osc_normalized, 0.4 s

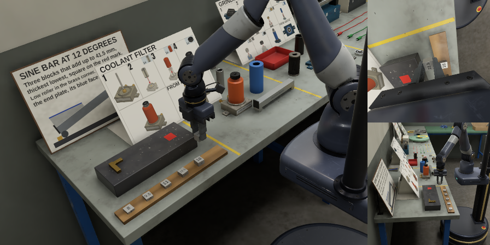R 384 276 80, 0 0 -100, -100 -2 0, 23. Base. Camera -366 861 787, 67 -48 -57, -64 -76 -12

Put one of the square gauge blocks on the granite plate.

[0.436, 0.224, 0.086, 0.000, 0.000, -0.015, 0.79, 0.000, 0.000, 0.000]
